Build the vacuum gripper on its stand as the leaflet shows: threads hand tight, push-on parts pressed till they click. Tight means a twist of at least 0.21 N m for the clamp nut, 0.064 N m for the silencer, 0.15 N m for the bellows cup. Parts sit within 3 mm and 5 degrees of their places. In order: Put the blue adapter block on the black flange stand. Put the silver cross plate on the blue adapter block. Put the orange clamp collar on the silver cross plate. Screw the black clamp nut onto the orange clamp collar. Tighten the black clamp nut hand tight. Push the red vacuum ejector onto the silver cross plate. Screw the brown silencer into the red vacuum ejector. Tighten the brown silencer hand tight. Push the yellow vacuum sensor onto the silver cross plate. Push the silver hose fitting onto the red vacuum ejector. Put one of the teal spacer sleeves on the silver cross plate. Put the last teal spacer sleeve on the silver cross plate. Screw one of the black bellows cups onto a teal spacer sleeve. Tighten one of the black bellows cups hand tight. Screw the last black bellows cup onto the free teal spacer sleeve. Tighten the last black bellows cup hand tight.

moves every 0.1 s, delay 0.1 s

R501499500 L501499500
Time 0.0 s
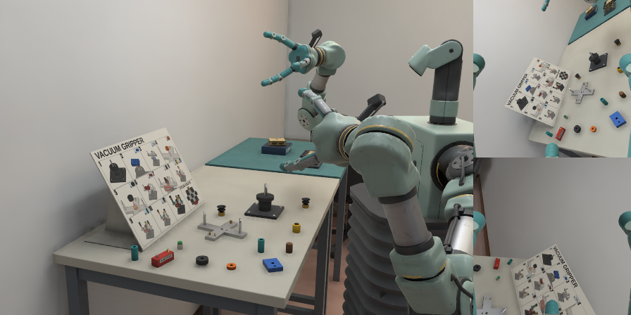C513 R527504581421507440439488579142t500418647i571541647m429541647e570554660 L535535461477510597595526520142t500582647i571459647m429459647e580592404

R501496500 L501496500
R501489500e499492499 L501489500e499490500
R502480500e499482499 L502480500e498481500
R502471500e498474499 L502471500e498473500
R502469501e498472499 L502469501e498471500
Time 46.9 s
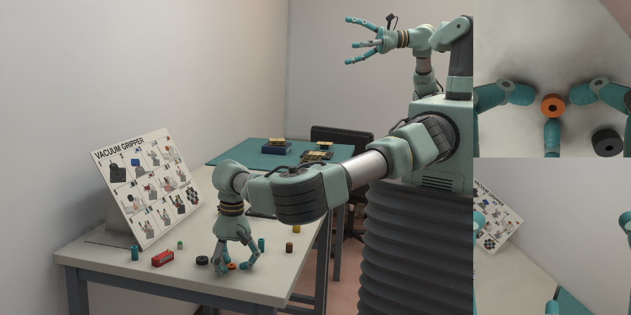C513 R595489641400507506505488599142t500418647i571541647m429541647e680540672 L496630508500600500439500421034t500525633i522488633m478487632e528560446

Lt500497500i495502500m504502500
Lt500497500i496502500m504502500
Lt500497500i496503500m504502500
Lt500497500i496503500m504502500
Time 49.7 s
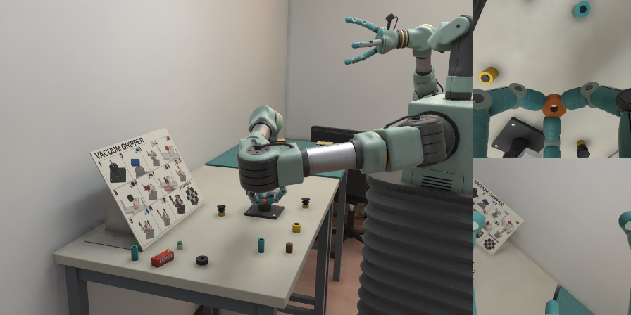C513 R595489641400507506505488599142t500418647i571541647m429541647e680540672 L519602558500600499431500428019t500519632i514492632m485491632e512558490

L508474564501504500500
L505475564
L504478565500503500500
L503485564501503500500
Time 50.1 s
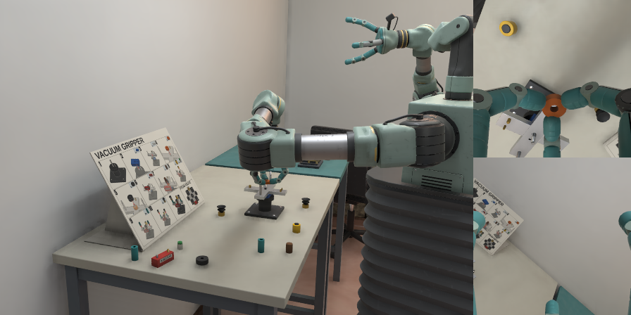C513 R595489641400507506505488599142t500418647i571541647m429541647e680540672 L522594580500600500428500431019t500519632i514492632m485491632e513551512

L503495561501504500500
L502508551
L501522539501503501500
L500530524
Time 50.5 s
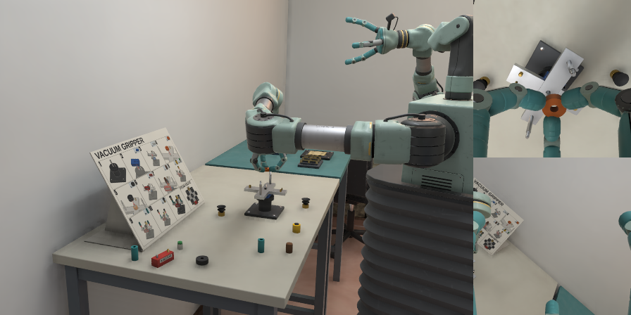C513 R596489641400507506505488599142t500418647i571541647m429541647e680540672 L524591600501600500425500433019t500519632i514492632m485491632e518547532

L500532512
L500525504501501500500
L501514500
hold
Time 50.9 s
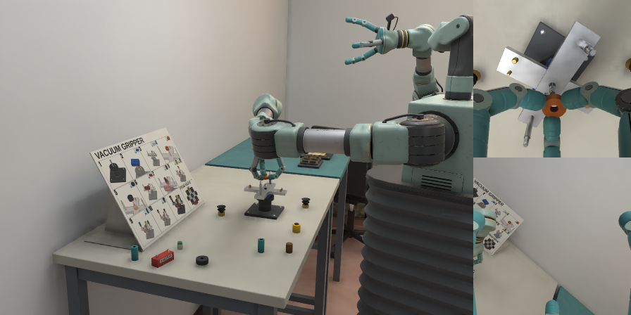C513 R595489641400507506505488599142t500418647i571541647m429541647e680539672 L523602607500600500424500435019t500519632i514492632m485491632e521554537

hold
hold
Lt500497498i497503498m504503498
hold
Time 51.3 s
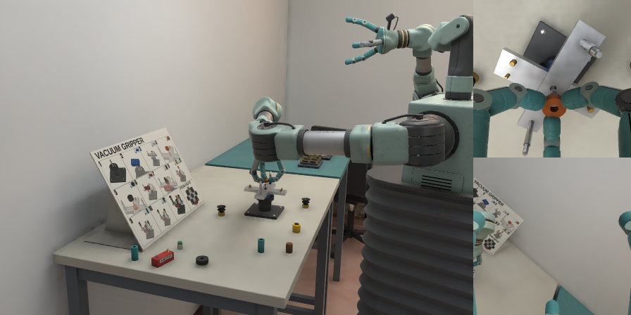C513 R596489641400507506505488599142t500418647i571541647m429541647e680540672 L524603607500600500424500435019t500519632i514492632m485491632e521554537

hold
L500499497
hold
L500499497
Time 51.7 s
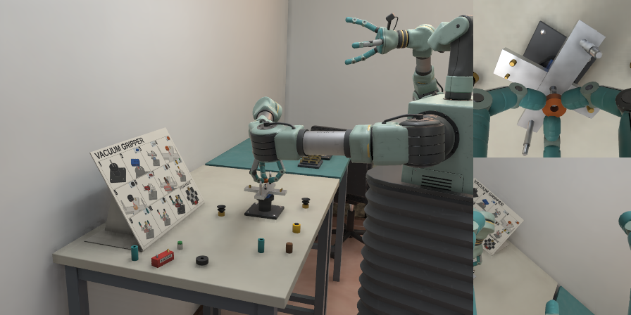C513 R595489641400507506505488599142t500418647i571541647m429541647e680540672 L524603607500600500424500435019t500519632i514493632m486491632e521554537

hold
hold
L500500498
L501501498
L501502498500500501500
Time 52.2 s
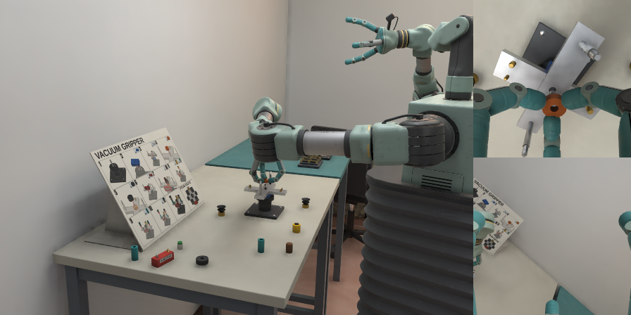C513 R596489641400507506505488599142t500418647i571541647m429541647e680540672 L523603607500600500424500435019t500519632i514493632m486492632e521554537

L501502498
L501502498
L501502498
L500503499
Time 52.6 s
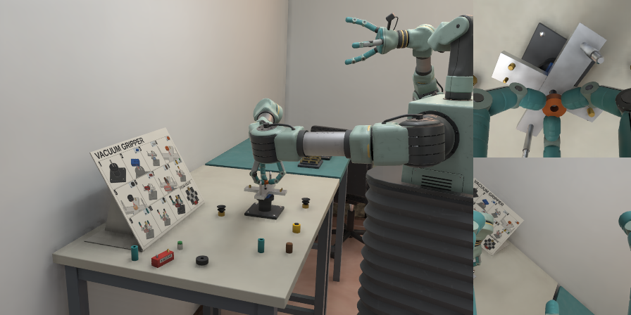C513 R596489641400507506505488599142t500418647i571541647m429541647e680540672 L524604607500600500424500435019t500519632i514493632m486492632e521555537

L500502499
hold
hold
L500499498
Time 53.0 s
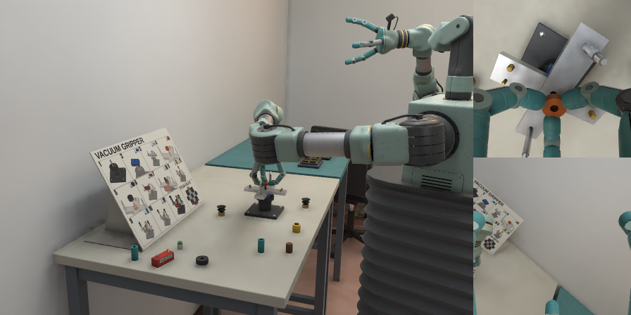C513 R596489641400507506505488599142t500418647i571541647m429541647e680540672 L524605607500600500424500435019t500519632i514493632m485491632e521556537

hold
hold
L500505498t500495497i494504497m506505496
L501510498t500493496i492505495m508506494
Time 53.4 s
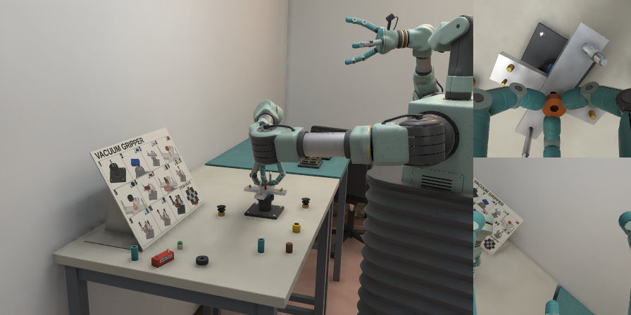C513 R596489641400507506505488599142t500418647i571541647m429541647e680540672 L524606607499600500424500435018t500519632i514493632m485492632e521556537

L501512498
L500510498
Lt500494497
Li493505496
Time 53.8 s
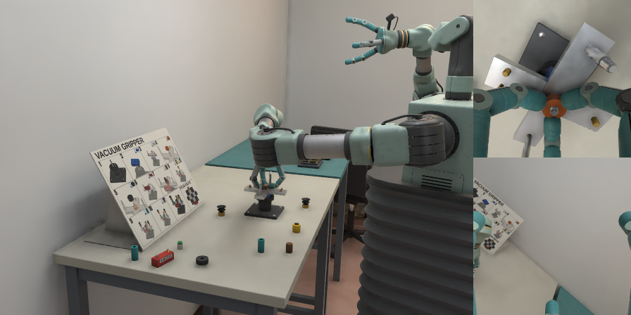C513 R596489641400507506505488599142t500418647i571541647m429541647e680539672 L524608607499600501424500435018t500518631i513493631m486492631e521558536

hold
hold
hold
Lt500495498i495504497m506504497
Lt500498499i498502499m502502499
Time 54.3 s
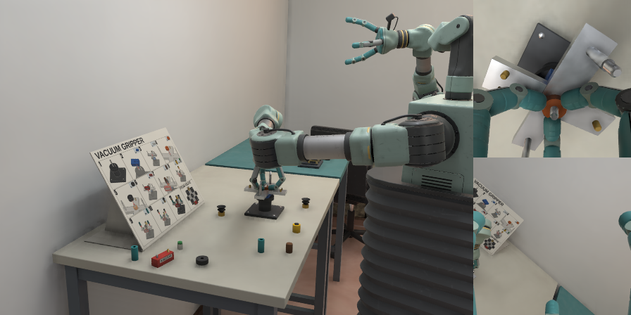C513 R596489641400507506505488599142t500418647i571541647m429541647e680540672 L524609607499600500424500435018t500518632i513493632m486492631e521558536

Lt500501500i501500500m499500500
Lt500502500i502499500m498499500
Lt500503500i503498500m497499500
Lt500504500i504498500m497498500
